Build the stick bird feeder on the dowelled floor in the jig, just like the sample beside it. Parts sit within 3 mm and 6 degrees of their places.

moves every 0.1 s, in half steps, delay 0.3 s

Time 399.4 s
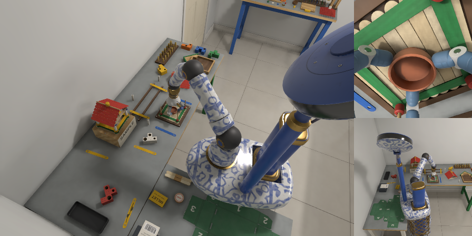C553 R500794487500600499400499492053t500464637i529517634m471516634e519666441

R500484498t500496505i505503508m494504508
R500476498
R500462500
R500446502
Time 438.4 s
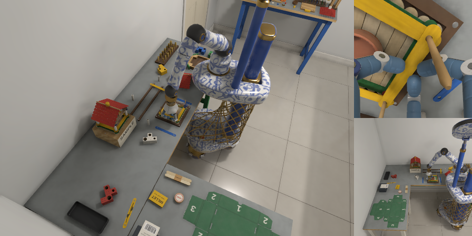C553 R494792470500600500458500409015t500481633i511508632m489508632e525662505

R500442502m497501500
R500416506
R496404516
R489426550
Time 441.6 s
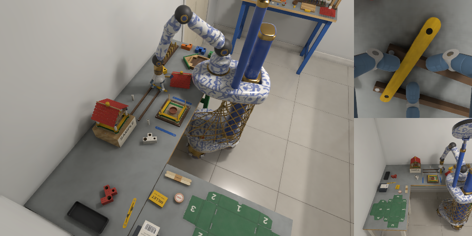C553 R472795540500600500448500414036t500474633i522513633m477513632e510659547

Rt500505501i496497500m504498500
hold
Ri499500500m504498500
R500504498t500503501i500501499m504498500
Rm504498500
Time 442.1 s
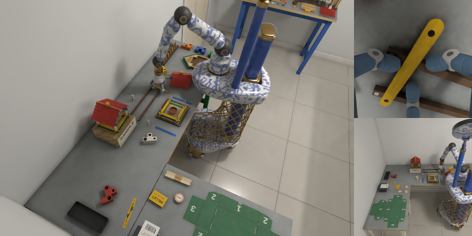C553 R473796540500600500448500414032t500477632i522512633m479512632e509661547

Rt500502501m504498500
Rt500502501m504498500
Rt500497501m504497500
Rm504497500
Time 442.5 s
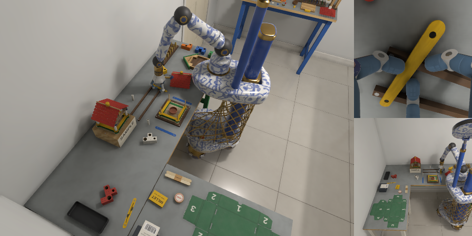C553 R473796540500600500448500414026t500481632i522512633m484509632e509661547

Rm504497500
Rm504497500
Rm504497500
Rm504496499
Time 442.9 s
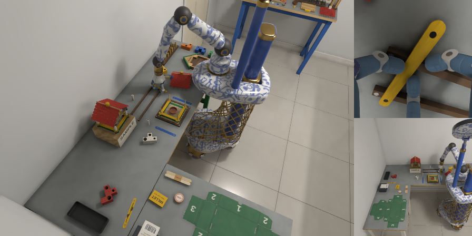C553 R472796540500600500448500414024t500479631i522512633m488508633e509661546

Rm504496499
Rm504496499
hold
Rm504495500
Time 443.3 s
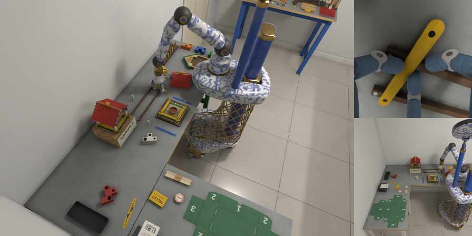C553 R472796539500600500448500414022t500478631i522512633m492507633e509661546

Rt500501500i497499499m501497498
Rt500503499i496498498m502496497
Rm500496497
R502498500m500497499
R500492500t500502500i496498498m500496499
R504476498500498500500i497499499e516482492
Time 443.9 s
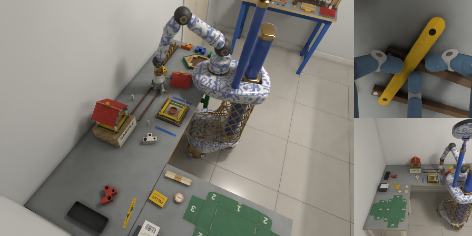C553 R472796540500600500448500414020t500478631i522512632m495506632e509661546

R514456492i499500500m500497499e530464490
R538446479500498500500
R570452465500496500500
R589460453500494500500m501497499
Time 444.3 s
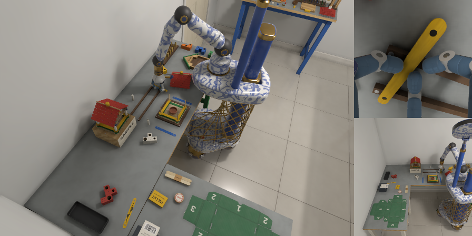C553 R473794540500600500449500414018t500478632i518510631m495506632e510659546

R595462449500494498500t500504499i499499500m502496499
R591462445500496498500i498499499m503496498
R585462435500496498500
R573462423500494498500
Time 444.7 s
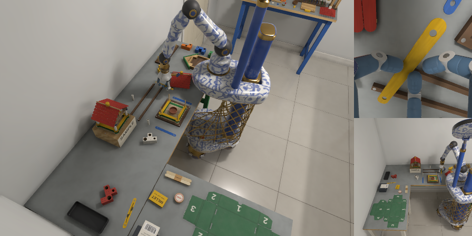C553 R488783531499600500452499412018t500478632i518511631m495505632e524646540

R557464411500494498500
R537468413500494498500
R517476426
R505486450
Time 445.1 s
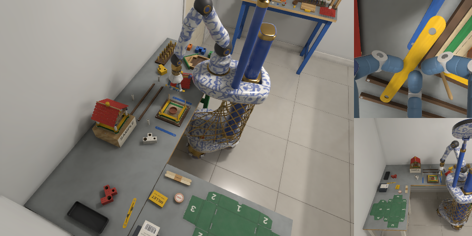C553 R503776519499600500454500411016t500479633i517510630m496505632e535640534

R502494478
hold
R500500500
R498500500500498500500
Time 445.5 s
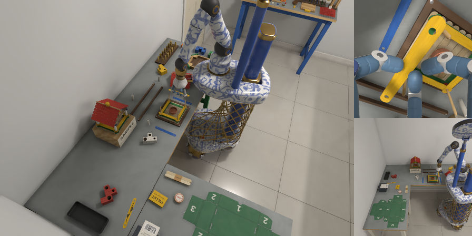C553 R508771503500600500457500410016t500479633i517510630m496505632e541638529

hold
hold
R496504492500500502500
R492506482502500506500
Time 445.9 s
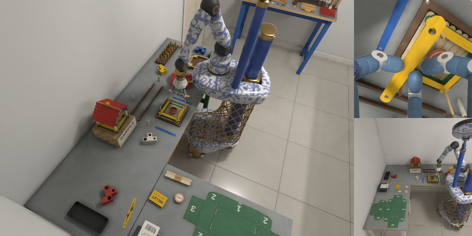C553 R508771502500600500457500410016t500479633i517510630m496505632e541638529

R490506478502500506500
R492506482502500506500
R492506488502500504500
R494506490502500504500
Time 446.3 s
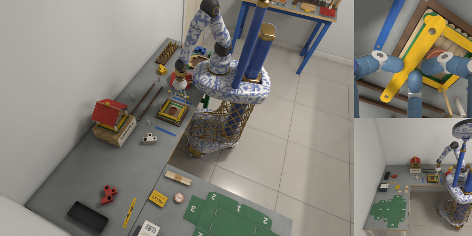C553 R507772500498600501458500409016t500479633i517510630m496505632e541639526

R496508494
R500510498
R500512500
R500516502
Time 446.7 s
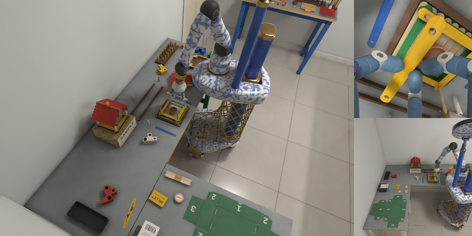C553 R505773497495600503458500409016t500479633i517510630m496505632e541641522

R500522500
R500530500
R500542500
R500548500
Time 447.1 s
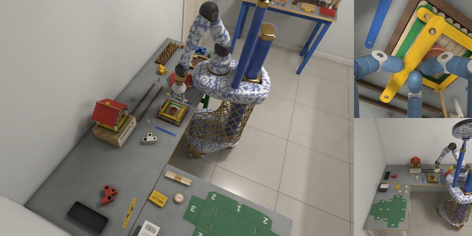C553 R505776497495600503458500409016t500479633i517510630m496505632e539642521

R500546500
R500542500
R500532500
R500524500
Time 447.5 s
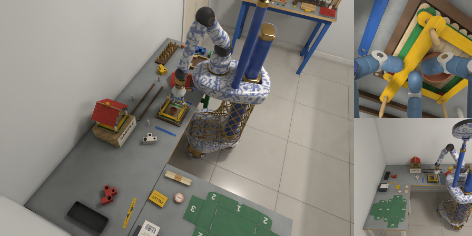C553 R505784497495600503458500409016t500479633i517510630m496505632e535647516

R500512500
R500504500
hold
hold
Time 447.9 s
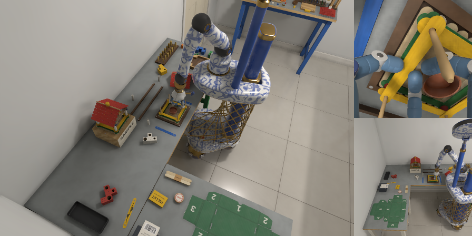C553 R505791497495600503458500409016t500479633i517510630m496505632e531652512

R500500500i500500501m500497499
Rt500502499i501500501m494500500
R500498500t500500499i502501502m487504501
R500494500t500499500m485505501
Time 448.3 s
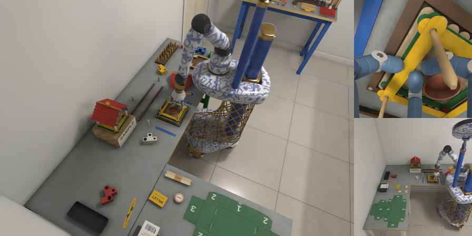C553 R505792498494600503458500409016t500479633i517510630m496506632e531652512

R500472500m488505501
R500448500m494503500
R500422500m498501500
R494408502
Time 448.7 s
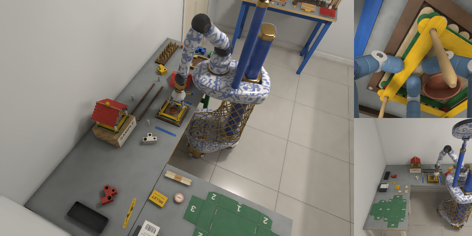C553 R505791498494600503458500409023t500478632i518510632m486508632e531652512

R470414506500500498500
R442436511
R416472515500498496500
R402502517500496498500
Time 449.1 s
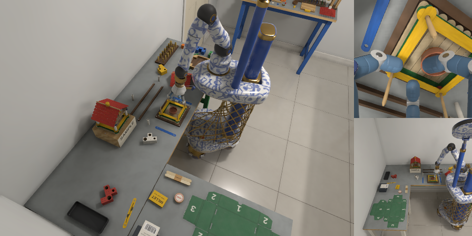C553 R504776498494600502458500409028t500478633i518511632m481511632e539642521

R398518519498496498500e440538501
R398520519e438542501
R398520519500498500500
R398520519500496500500
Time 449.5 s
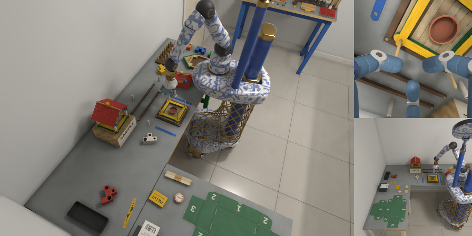C553 R486769501496600502459500409028t500478633i518511632m481511632e531645527

R398522521
R398522521498498500500
R398522519498498500500
R398520519498496500500
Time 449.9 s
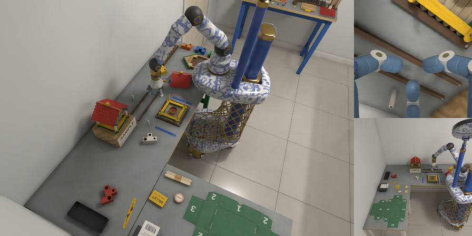C553 R467773505498600502461501408028t500478633i518511632m481511632e520652529

R400520519
R406520517498498500500
R422516513
R442512511500498502500
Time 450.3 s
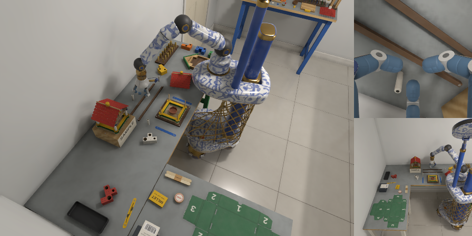C553 R443778510500600501464501407028t500478633i518511632m481511632e504670532

R470506504500498502500
R490502500
hold
hold
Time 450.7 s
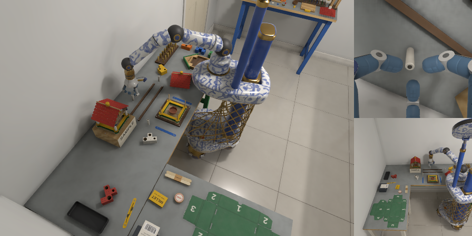C553 R429781513501600500465500406028t500478633i518511632m481511632e498682533

R498516502
R498532502
R498542502
R500540500
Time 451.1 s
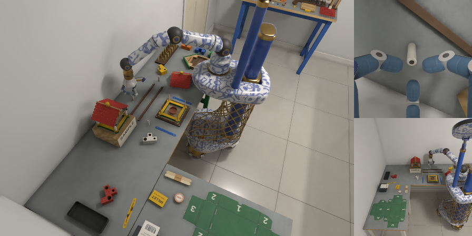C553 R427782513500600500465500406028t500478633i518511632m481511632e498684534

R502536500
R500526500
R500514500
hold
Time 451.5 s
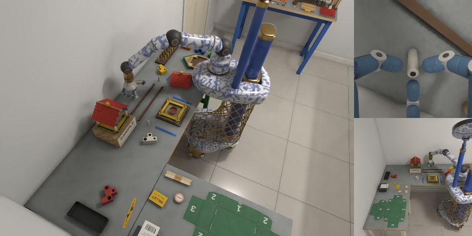C553 R427790513500600500465500406028t500478633i518511632m481511632e496689533

hold
Rt500503500i498499500m502499500
Rt500506500i496498500m504498500
Rm504498500
Rt500504500i496498500m504498500
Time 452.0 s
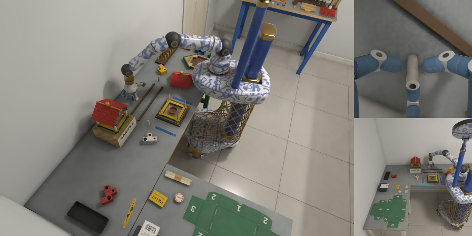C553 R427793513500600500465500406028t500478633i518511632m481511632e496690533

Rt500504500i496498500m504498500
Rt500504500i496498500m504498500
Rt500504500i496497500m504497500
Rt500504500i496497500m504497500
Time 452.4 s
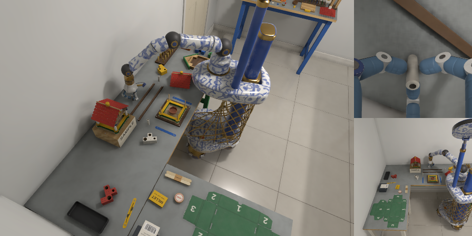C553 R427793513500600500465500406017t500484633i514508632m485509632e496690533

Rt500500499i499500500m500499500
Rt500502498i497499498m503498498
Rt500503497i496498496m504498496
R500494500
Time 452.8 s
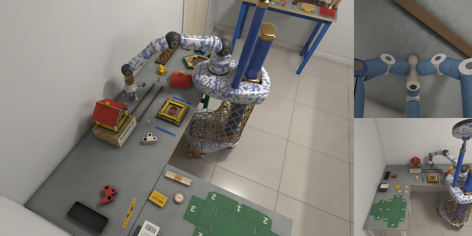C553 R427793513500600500465500406010t500488633i511506633m488507633e496690533

R502484502i496497497m505498497
R506466506500494500500m504498498
R512452514500486500500t500503499i496498498
R533448538500474500500
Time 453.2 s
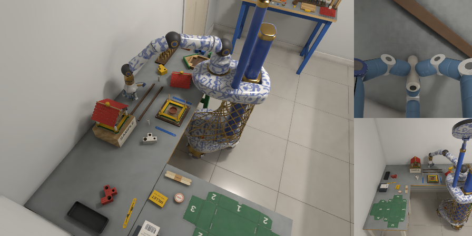C553 R427792513500600500465500406009t500488632i510506632m489507632e496689533

R555450561500464500500
R567452571500458500500
R569454573500456498500
R567456575500456498500
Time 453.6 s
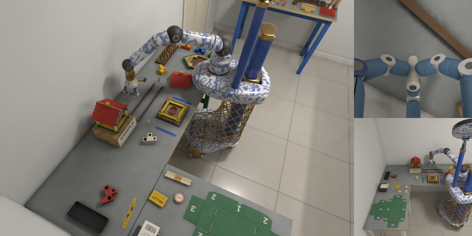C553 R432783519499600500479500402009t500488632i510506632m489507632e501675539

R567456577500456498500
R569456575500456498500
R567458573502458498500
R555466561502466498500
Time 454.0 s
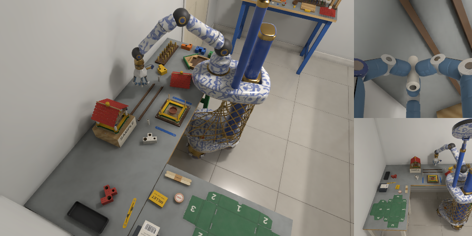C553 R447773534499600499510499401009t500488632i510506632m489507632e511658552

R539476543500474498500
R520488524500486498500
hold
hold
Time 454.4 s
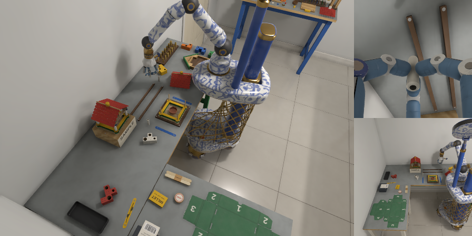C553 R459765548499600500537500407009t500488632i510506632m489507632e521648560

hold
hold
B497503500
B492508500
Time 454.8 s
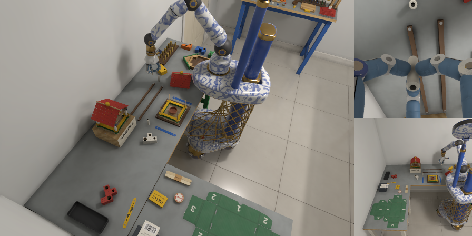C553 R461764550500600500541500409009t500488632i510506632m489507632e522648561

R502498498 B487514501
B482520501
B477524501
B473528501
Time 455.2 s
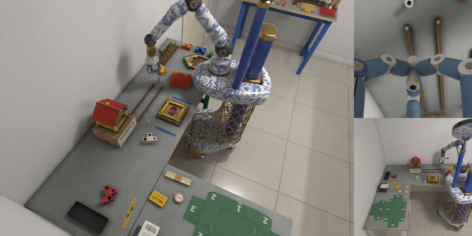C553 R463764546500600500541500409009t500488632i510506632m489507632e524648557

B470530501
B469532501
Rt500503498i495498497m503496497 B469533501
B470533502
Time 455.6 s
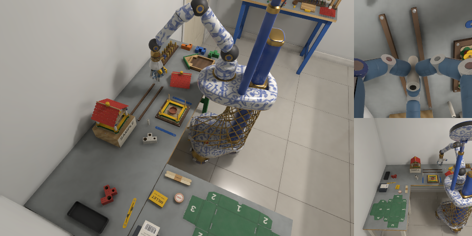C553 R471764534500600500541500409009t500488632i510506632m489507632e530648548

B471531502
B473528501
B477524500
Rm504498498 B481519501
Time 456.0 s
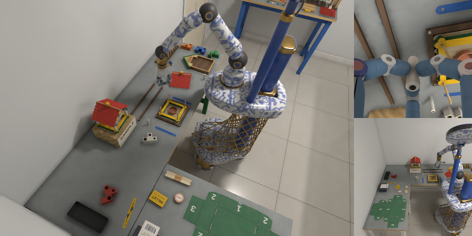C553 R481764517500600500541500409008t500488632i510506632m489506632e540648531

B487514501
B492508500
hold
hold
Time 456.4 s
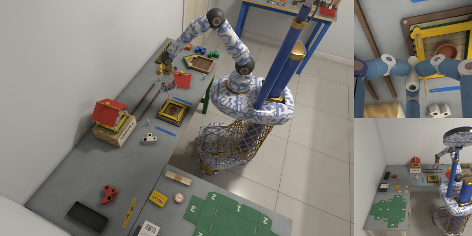C553 R488764506500600500542500409008t500488632i510506632m489506632e548648519

hold
hold
hold
hold
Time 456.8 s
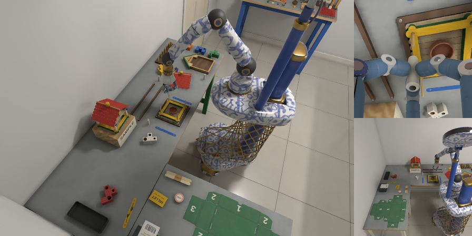C553 R489764505500600500541500409008t500488632i510506632m489506632e550648516

R504504506
R508508510500500502500
R508510512
R506512510502500502500
R504512506
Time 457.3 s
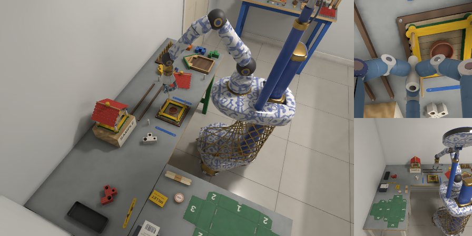C553 R490764505500600500541500409008t500488632i510506632m489506632e550648517

R502512502
R500512500
R500514500
R500522500
